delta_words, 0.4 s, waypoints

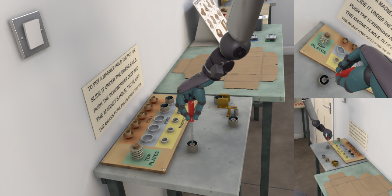R 63 445 745, -7 100 -5, -93 -5 36, 7, tips 15 34 124, 24 53 125, 7 58 126, -10 44 55, -22 42 51. Base. Camera 554, -7 44 89, 99 15 0

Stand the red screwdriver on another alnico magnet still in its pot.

R left 5 down 1 near 12 tipaway 6 tipright 3 close 7t499511496i499499499m499489495r500500500l500500500 B500500500
